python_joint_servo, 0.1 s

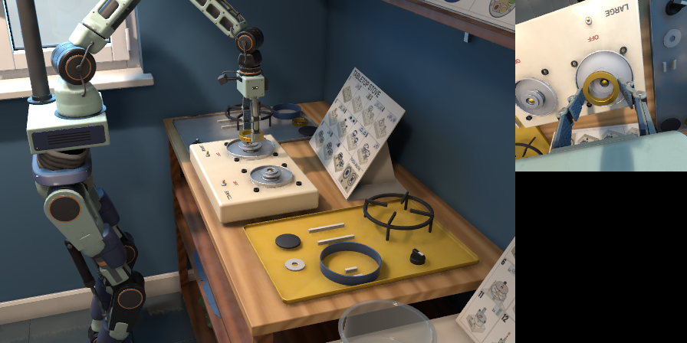R joints -13 41 -38 99 31 51 -39, 522 -132 966, 0 -1 -100, -1 100 -1, 75. Torso joints 414. Base. Camera 50 -1770 1667, 26 86 -44, 96 -29 -1
arm.servo_j([-0.232, 0.714, -0.671, 1.734, 0.544, 0.887, -0.679])
arm.gripper.move(0.075)
torso.move(0.414)
base.move(0.000, 0.000, 0.000)

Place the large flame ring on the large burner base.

arm.servo_j([-0.246, 0.728, -0.682, 1.739, 0.578, 0.879, -0.688])
arm.gripper.move(0.065)
